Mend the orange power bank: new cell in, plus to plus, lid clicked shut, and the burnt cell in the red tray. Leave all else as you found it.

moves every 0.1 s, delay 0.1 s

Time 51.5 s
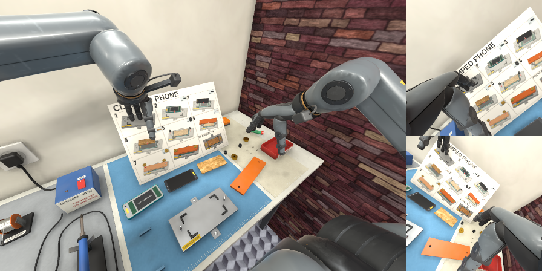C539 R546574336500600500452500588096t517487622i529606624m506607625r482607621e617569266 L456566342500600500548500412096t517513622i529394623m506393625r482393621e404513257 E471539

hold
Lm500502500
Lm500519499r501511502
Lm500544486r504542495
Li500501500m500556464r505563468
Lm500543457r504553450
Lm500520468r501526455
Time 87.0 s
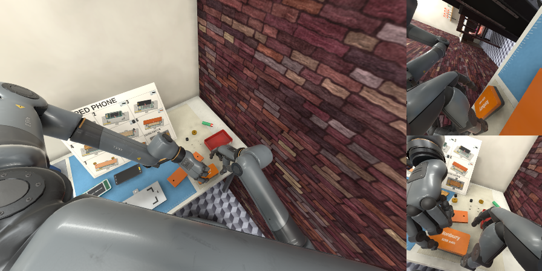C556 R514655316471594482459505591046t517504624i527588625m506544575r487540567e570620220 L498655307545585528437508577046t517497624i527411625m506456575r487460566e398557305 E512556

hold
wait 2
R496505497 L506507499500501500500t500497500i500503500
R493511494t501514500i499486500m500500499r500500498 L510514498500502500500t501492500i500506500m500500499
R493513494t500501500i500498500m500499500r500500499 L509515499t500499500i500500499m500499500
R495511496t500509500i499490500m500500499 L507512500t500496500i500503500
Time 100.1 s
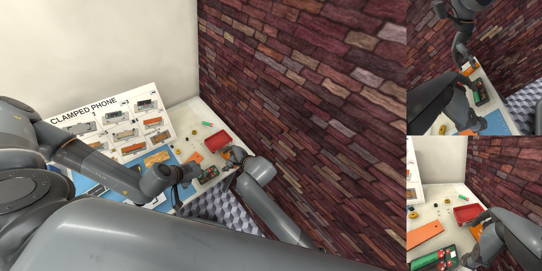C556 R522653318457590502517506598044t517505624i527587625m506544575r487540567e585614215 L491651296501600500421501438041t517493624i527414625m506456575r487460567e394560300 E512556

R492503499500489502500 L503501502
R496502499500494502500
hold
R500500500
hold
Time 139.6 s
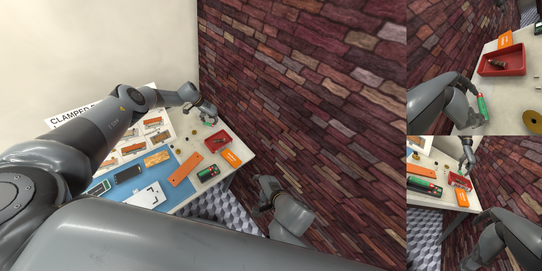C556 R554657287500600500506500600053t516499624i528593625m506544575r487540567e603591190 L508663382502600506402501518027t516484624i526425625m506456573r487459565e448571321 E512556

Lm500500497r500500497
Li499516496m500500497
Lt501491498i499507499m500500497r500500497
Lt501493499i500506500m500500497
Li499506499m500500497r500499497
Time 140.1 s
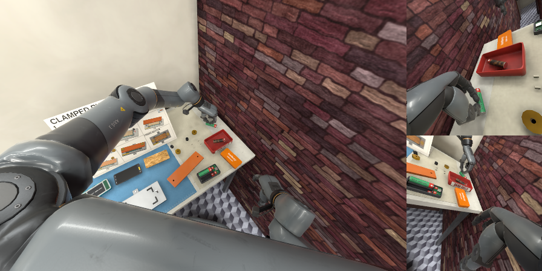C556 R554657287500600500506500600053t516499624i528593625m506544575r487540567e603591189 L508664381502600506402501518000t518462620i524447620m506456569r487459561e448571320 E512556

Lt500494498i499506498m500500497
Lt499508503i501491504m500500508r500501508
Lt499504503i501493504
Li500495504
Lt499511502i501488502
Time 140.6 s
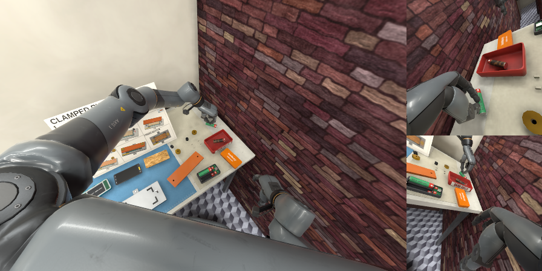C556 R554657287500600500506500600053t516499624i528593625m506544575r487540567e603591190 L508663381502600506402501518000t517463622i524445623m506456572r487460565e448571321 E512556

L500500500t500519501i502481501m500500501
L500499500t500524500i503473500
L500498500t500521499i503471498
L500497499t500510500i502478498
L500496499t500503500i500497500
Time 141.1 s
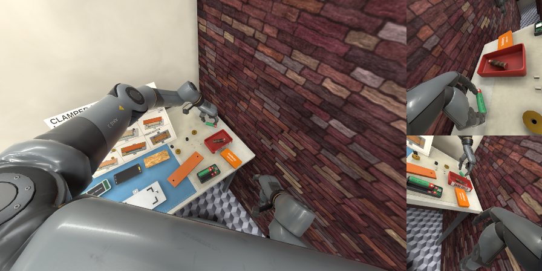C556 R554657287500600500506500600053t516499624i528593625m506544575r487540567e603591189 L508663381502600506402501518032t517486623i527418624m506456575r487460567e447570321 E512556

L500496499t500499501i499507502
L501497500i499510502
L501497500t500499500
L502497499
L502497499
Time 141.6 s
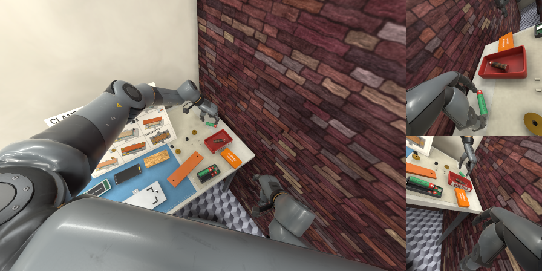C556 R554657287500600500506500600053t516499624i528593625m506544575r487540567e603591190 L509661381502600506402501518035t517489624i527418625m506456575r487460567e446568321 E512556

L502497499
L501497499
L501497499
L501498499
L502498499
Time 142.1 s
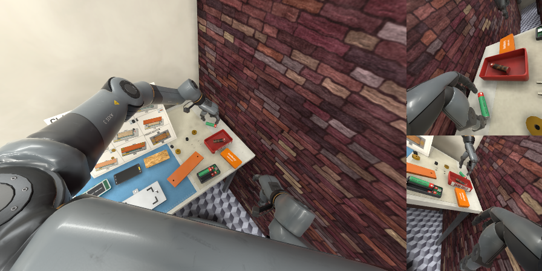C556 R554657287500600500506500600053t516499624i528593625m506544575r487540567e603591190 L510659380502600506402501518035t517488624i527419625m506456575r487460567e445566322 E512556

L501498499
L501498499
hold
L500500500
hold
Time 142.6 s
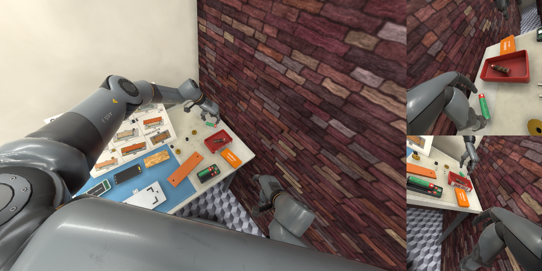C556 R554657287500600500506500600053t516499624i528593625m506544575r487540567e603591190 L510659380502600506402501518035t517488624i527419625m506456575r487460567e445565322 E512556

L500501500500501500500t500506500i501495500
L502503500500502500500t500508500i501492500
L503505500500502500500
L503506501500503500500
L503506501i500499500
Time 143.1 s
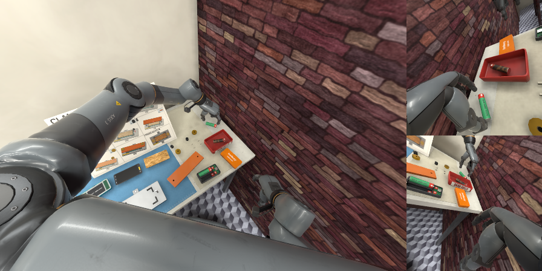C556 R554657287500600500506500600053t516499624i528593625m506544575r487540567e603591190 L511660380502600506402501520044t517495624i527412625m506456575r487460567e447568322 E512556

L502506501500501499500
L501506500
L500507499
L500506500
L500506500
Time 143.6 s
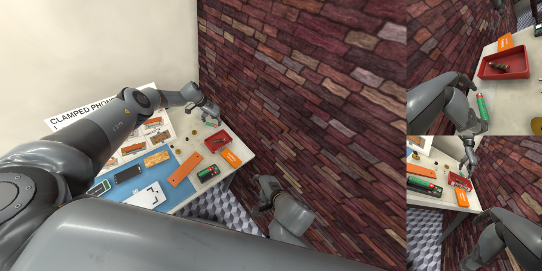C556 R554657287500600500506500600053t516499624i528593625m506544575r487540567e603591190 L512663380503600506403502522047t517497624i527411625m506456575r487460567e451573320 E512556

L501506500
hold
L500501500
hold
hold
Lt500497500i500503500
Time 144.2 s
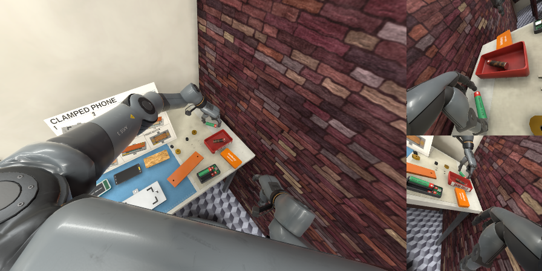C556 R554657287500600500506500600053t516499624i528593625m506544575r487540567e603591190 L512666380503600506403502522047t517497624i527411625m506456575r487460567e453576318 E512556

L500500500t500496500i500504500
Lt500496500
Lt500496500i500504500
Lt500501500i500504500
Lt500497500r500500499
Lt500489500i499510499m500500497r500500498
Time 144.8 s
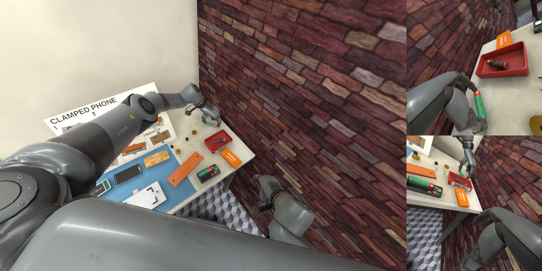C556 R554657287500600500506500600053t516499624i528593625m506544575r487540567e603591190 L512666380503600506403502522042t517494623i527415625m506456575r487460567e453576318 E512556

Lt501481499i499516498r500500497
L500500500t502481499i499516498m500500497r500500497
Lt503480498i499518498m500500497r500500497
Lm500500497r500500497
Lm500500497r500500497
Lm500500497r500500497
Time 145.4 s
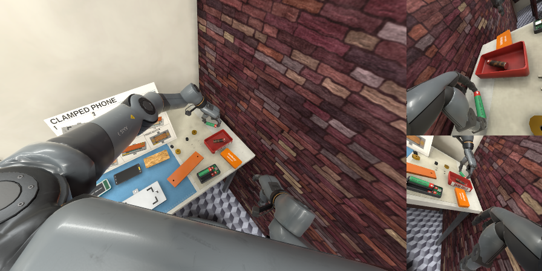C556 R554657287500600500506500600053t516499624i528593625m506544575r487540567e603591190 L512666380503600506403502522039t516491623i527417625m506456570r487460562e453576318 E512556

hold
Lm500500497r500499497
hold
Lm500500497
Lr500499499
hold
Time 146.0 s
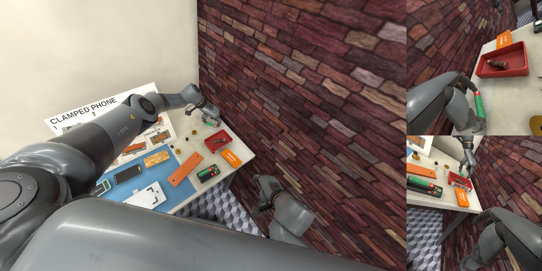C556 R554657287500600500506500600053t516499624i528593625m506544575r487540567e603591190 L512666380503600506403502522039t516491623i527417625m506456565r487459558e453576318 E512556

hold
Lm500499499r500499499
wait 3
L500491500
L500482500
L500477499
L499478494500499500500
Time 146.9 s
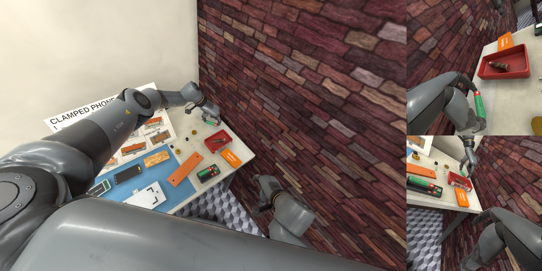C556 R554657287500600500506500600053t516499624i528593625m506544575r487540567e603591189 L512662381503600506403502522039t516491623i527417625m506455563r486458556e450572320 E512556

L499480488500496500500
L498484479499493500500
L497490469498490500500
L496495461498487500500
L496498455498485500500
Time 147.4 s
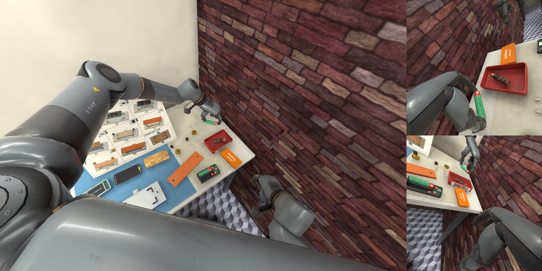C556 R554657287500600500506500600053t516499624i528593625m506544575r487540567e603591189 L511653372502600506401501512039t516491623i527417625m506455563r486458556e435556323 E512556

L497499452498485500500t504481499i498519498
L497500448498484500500
L496501446498482500500
L495501444498482500500
L496502444498482499500
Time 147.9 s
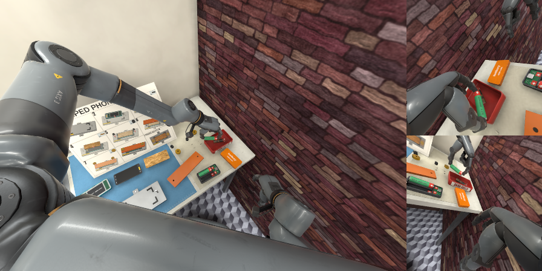C556 R554657287500600500506500600053t516499624i528593625m506544575r487540567e603591190 L508652346500600504402501482039t517491624i527416625m506455563r486458556e422545321 E512556

L496503444498482499500
L495505445498482500500
L495505450499483500500
L496506455499485500500
L497505466499489500500
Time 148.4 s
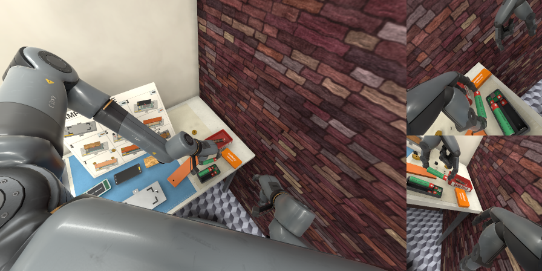C556 R554657287500600500506500600053t516499624i528593625m506544575r487540567e603591190 L506653317501600501413501450039t517491624i527416625m506455563r486458556e416549318 E512556

L498503476500492500500
L499502488
hold
L500500500
hold
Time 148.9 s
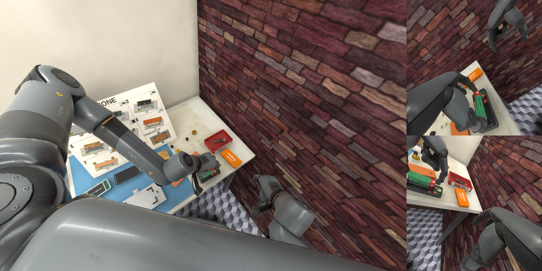C556 R554657287500600500506500600053t516499624i528593625m506544575r487540567e603591190 L505655306501600501421501439039t517491624i527416625m506455563r486458556e415556317 E512556

hold
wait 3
L500505500500499500500t503471496i497528495m500500501
L500511499t504464493i497534492e506508501
L499513499t504463492i497536491
L499512500t505463492
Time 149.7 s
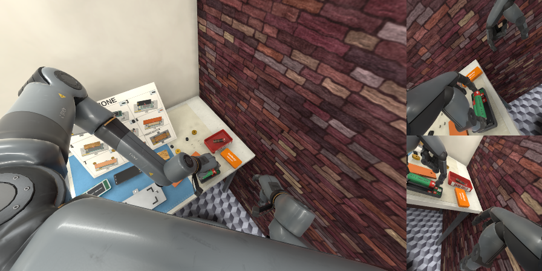C556 R554657287500600500506500600053t516499624i528593625m506544575r487540567e603591190 L505657306501600500421501439039t516491624i527417625m506455564r486458556e416557317 E512556

L500511499m500500499
L500509500
L500508500
L499511500
L498513500
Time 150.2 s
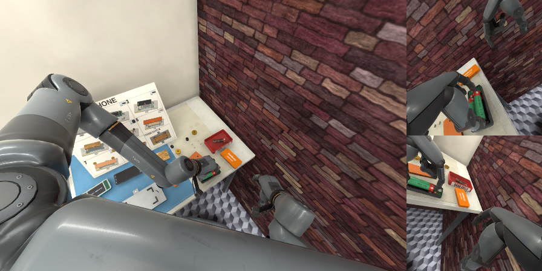C556 R554657287500600500506500600053t516499624i528593625m506544575r487540567e603591190 L505661306502600501421502439038t514491623i527417625m506455563r486458556e416561317 E512556

L498513501t508462492
L498514501t505462492
L499512501
hold
L498512501
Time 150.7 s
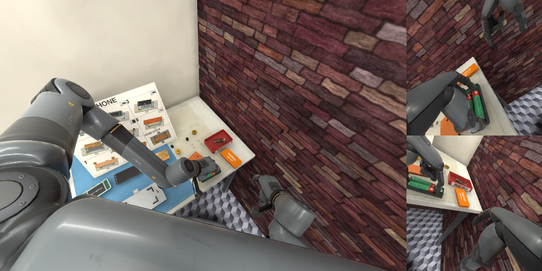C556 R554657287500600500506500600053t516499624i528593625m506544575r487540567e603591190 L505664306502600501421503439039t513492623i527418625m506455563r486458556e417563317 E512556

hold
L497512501
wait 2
L497509501t503480499i499518498
L497506501t501500500i500501500e504499502
L498503501t500501500i500499500
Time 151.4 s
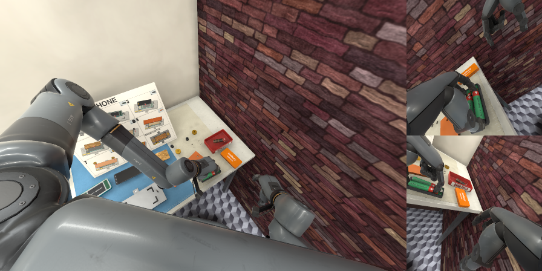C556 R554657287500600500506500600053t516499624i528593625m506544575r487540567e603591190 L505663306502600501421502438039t513492623i527418625m506455563r486458556e416563317 E512556

L498500501t500502500i500499500
L498499500t500502500i500499500
L499500500500500501500t500502500i500498500
Lt501503500i500495500m500501504r500501504
L500500500t503501500m500502507r500502506
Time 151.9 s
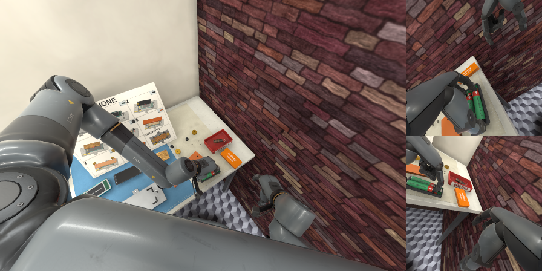C556 R554656287500600500506500600053t516499624i528593625m506544575r487540567e603591190 L505663306501600500421501439045t513496623i527415625m506455563r486458556e417562317 E512556

Lm500501508r500503507
Li500500501m500500506r500501506
Lt502499500i500501500m500499505r500500504
Lr500499503
L500499500t501496501i500502500r500500502
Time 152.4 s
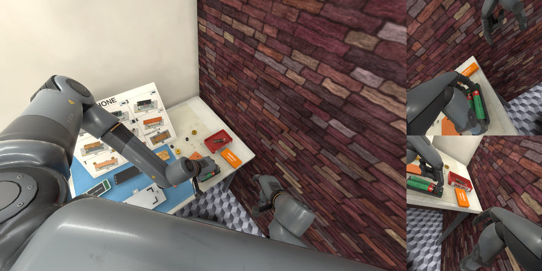C556 R554657287500600500506500600053t516499624i528593625m506544575r487540567e603591190 L505663305500600500421501439046t516496623i527412625m506456573r487460565e417562317 E512556

L500495500t500491500i499507500m500500501
L500490500t500488500i499512500
L500491502t500490500i499512500
L500494504500501500500t500501500i500501500
Lt501486498i499514497m500500499r500500498
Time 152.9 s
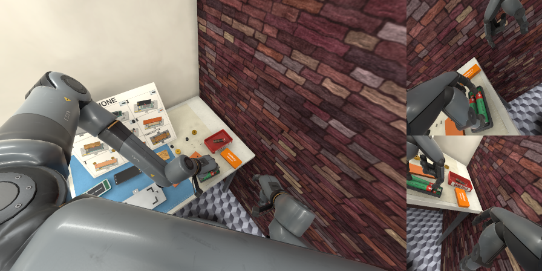C556 R554657287500600500506500600053t516499624i528593625m506544575r487540567e603591190 L505660306500600500421501439028t517485623i526423625m506456575r487460567e416559317 E512556

L500499501t501485498i499514497m500500497r500500497
Lt501484498i499516497
Lt499505501i500495502m500500501r500500502
Lt499509502
Li501490502r500500502
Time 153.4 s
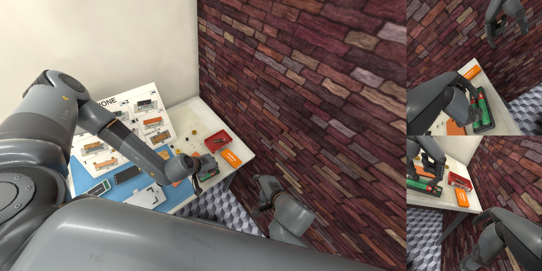C556 R554657287500600500506500600053t516499624i528593625m506544575r487540567e603591190 L505659307501600500420501439014t517475623i525433624m506456573r487460565e416558317 E512556

L500503500m500500501
L500506500t500501500i500496500
L500508500
L499509501i500496501
L499509501499500501500
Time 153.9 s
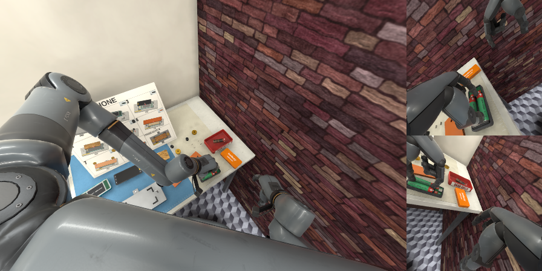C556 R554657287500600500506500600053t516499624i528593625m506544575r487540567e603591190 L505661307501600501420501440022t517481624i526428624m506456575r487460567e416560317 E512556

L498511501
L497513501
L497516501i500495501e503508500
hold
L496516501t501499501
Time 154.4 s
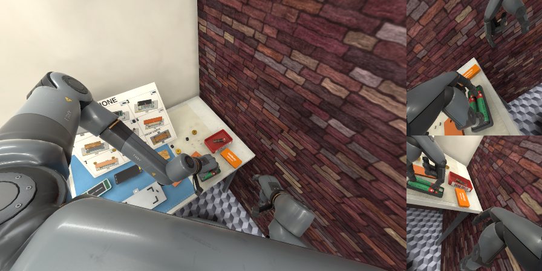C556 R554657287500600500506500600053t516499624i528593625m506544575r487540567e603591191 L505661308501600500420501440023t516482623i526429624m506456575r487460567e417560318 E512556

Li501494502
Lt501498501
Li501493502
L497512501
L498507500i501492501
L500503500
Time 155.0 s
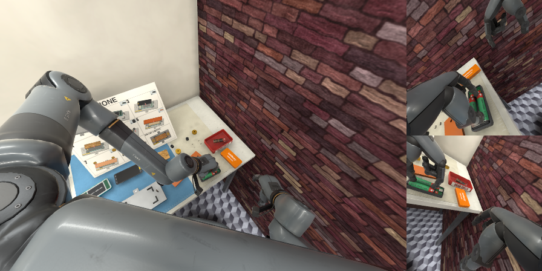C556 R554657287500600500506500600053t516499624i528593625m506544575r487540567e603591190 L505661307501600500420501440022t517480624i526428625m506456575r487460567e417559318 E512556

L501499500
hold
L500499500t500501500i500498500
Li500504499
Li500505499
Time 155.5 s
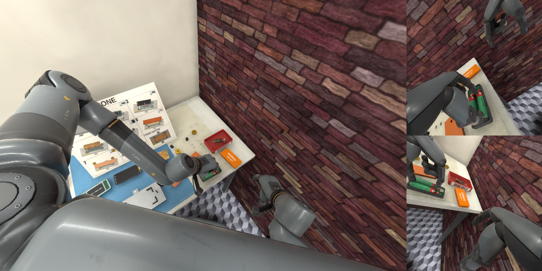C556 R554656287500600500506500600053t516499624i528593625m506544575r487540567e603591190 L505660306500600500420500440025t517480624i526421626m506456575r487460567e416559317 E512556

L500500500t500503499i500502499
L501499500t500509500i501494500
L501498501t500513500i501488500
L501499501i501490500
L501500501500501500500
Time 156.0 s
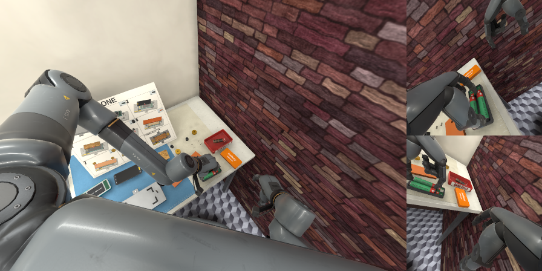C556 R554656287500600500506500600053t516499624i528593625m506544575r487540567e603591190 L505659307500600500420500440037t517490624i527417625m506456575r487460567e416558317 E512556

L501500501
L501500501501501500500
L502500501
L501501501500501500500
L501503501
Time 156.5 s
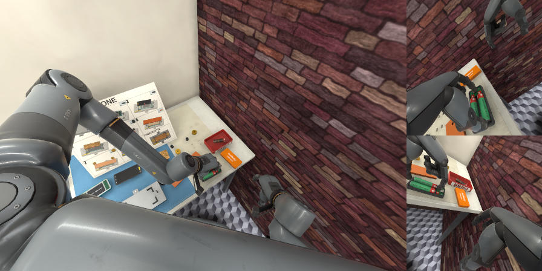C556 R554657287500600500506500600053t516499624i528593625m506544575r487540567e603591190 L506659307500600501419501441042t517494624i527414625m506456575r487460567e417558317 E512556

L500506500
L500507500
L500507500e501504500
L500506500e503502501
L500506500
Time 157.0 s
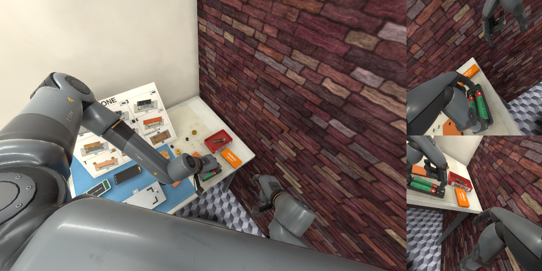C556 R554657287500600500506500600053t516499624i528593625m506544575r487540567e603591190 L506663307500600500419500441043t517494624i527414625m506456575r487460567e418560317 E512556

L500504500
Li500502500
Lt500494500i499507500m500500499r500500499
Lm500500497r500500498
Lr500500497
Lt501494500m500500497
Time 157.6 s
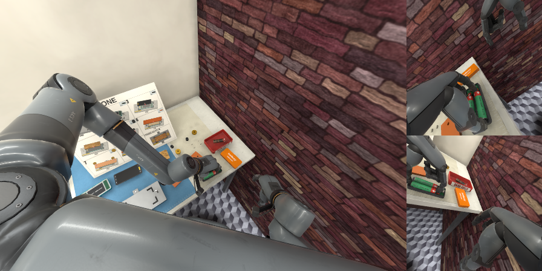C556 R554657287500600500506500600053t516499624i528593625m506544575r487540567e603591190 L506663307500600500419500441042t516494624i527415625m506456573r487460565e418561318 E512556

L499501500r500499498
hold
Lt501494500i499507500
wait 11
Lt501492500i499507500
Lt501490500i499508499m500500499
Lt501489500i499510499r500500499
hold
Lt502487500i499512500m500500499r500500498
L500500500t502485499i499513499
L499497500
L499495500t502484499i499515498m500500498
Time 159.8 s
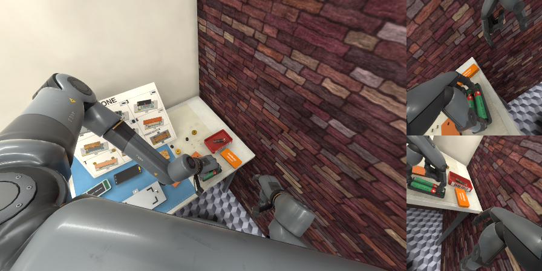C556 R554657287500600500506500600053t516499624i528593625m506544575r487540567e603591190 L506663307500600500419501441040t516493624i527417625m506456569r487459561e418561318 E512556

L500496500t502483499i499517498r500499499
Lt502482499i499518498m500500498
Lt502480499i498519498r500499499
hold
Lt503478498i498521497m500500499r500500499
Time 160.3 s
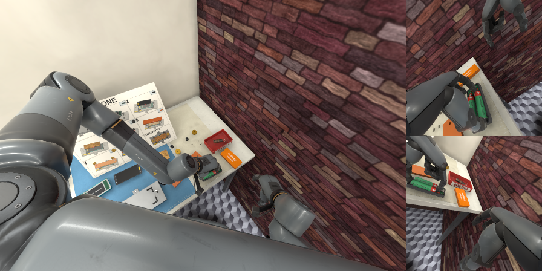C556 R554657287500600500506500600053t516499624i528593625m506544575r487540567e603591190 L506662307500600500419500441039t516492624i527417625m506456567r487458560e418560317 E512556

L500502500
L500504500t503476497i498523496m500499498r500500498
L500504500t504475497i498524496
Lt504474497i498526495
hold
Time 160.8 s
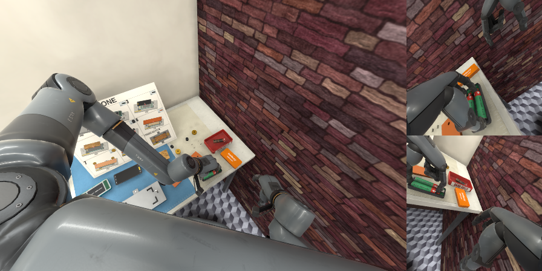C556 R554657287500600500506500600053t516499624i528593625m506544575r487540567e603591190 L506663307500600501419501441039t515492624i527417625m506455565r487458558e418561317 E512556

Lt505472496i498527495m500500499r500499499
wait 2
L500500500t502486499i499514498
Lt500501500i500501500m500500501r500501501
Li500499500
Lt500501500i500499500
Lt500501500i500498500
Lt500502500i500498500
Lt500503500i500497500
Li500497500
Lt501500500i500499500
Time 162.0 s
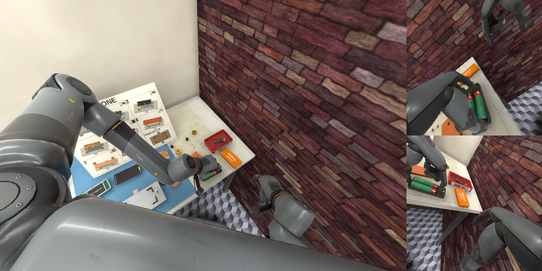C556 R554657287500600500506500600053t516499624i528593625m506544575r487540567e603591190 L506663307500600500419500441046t515496624i527412625m506455565r487458558e418561317 E512556

L500499500t501500500i500499500m500501504r500501503
Lm500501507r500501505
Lm500501507r500501505
L500498500t501500500m500500505r500501505
L500488500m500500503r500501504
L502477502m500500502e498483502
